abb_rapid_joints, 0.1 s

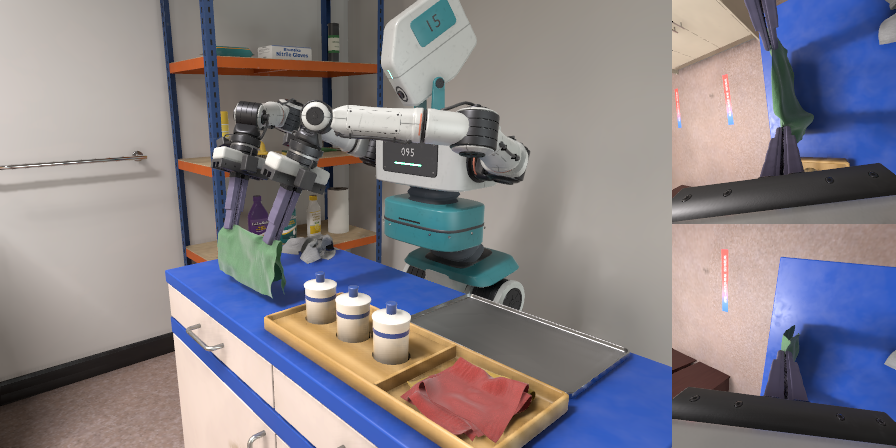R joints 113 16 -107 64 -73 71 -48, 642 -74 138, 32 15 -93, -94 -4 -33, 2. L joints 108 24 -98 70 -81 73 -43, 635 95 140, 34 -19 -92, -94 -3 -34, 2. Torso joints 219. Base. Camera 1114 934 404, -59 -77 -24, -79 61 -1
T_ROB_R: MoveAbsJ [112.7,16.4,-107.4,64.1,-73.2,70.8,-47.9], vmax, fine, tool0;
T_ROB_R: g_MoveTo 1.9;
T_ROB_L: MoveAbsJ [108.3,23.6,-98.3,70.5,-80.7,73.0,-43.0], vmax, fine, tool0;
T_ROB_L: g_MoveTo 1.8;
Set_torso [219.4];
Set_base [0.0,0.0,0.0];

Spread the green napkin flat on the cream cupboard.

T_ROB_R: MoveAbsJ [112.7,16.4,-107.4,64.2,-73.2,70.7,-47.9], vmax, fine, tool0;
T_ROB_R: g_MoveTo 0.0;
T_ROB_L: MoveAbsJ [108.3,23.6,-98.3,70.6,-80.8,73.0,-42.9], vmax, fine, tool0;
T_ROB_L: g_MoveTo 0.0;
Set_base [0.1,0.0,0.0];
